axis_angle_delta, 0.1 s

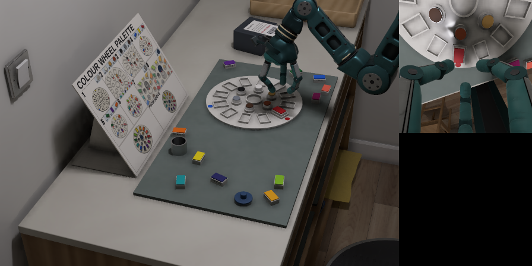R 441 -23 110, -5 -4 -100, -79 -61 7, 39, tips 0 -28 152, 24 14 153, -24 14 153. Base. Camera 104 1583 1121, 28 -76 -58, -94 -33 -3

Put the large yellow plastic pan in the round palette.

position: 0.0 0.0 -1.5; rotation: 0.02 -0.89 -0.45 0.1; gripper: 3.9; thumb: 0.0 0.0 0.0; index: 0.1 0.0 0.0; middle: 0.0 0.0 0.0
base: 0.0 0.0 0.0
